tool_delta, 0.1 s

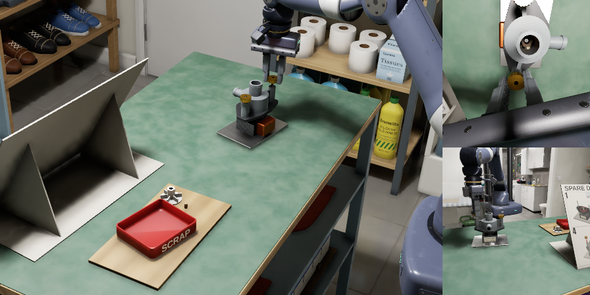R 157 833 1642, 0 100 0, -95 0 33, 24. Camera 969, 2 54 84, 100 -3 0

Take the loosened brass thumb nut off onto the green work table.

R496494486500500514476
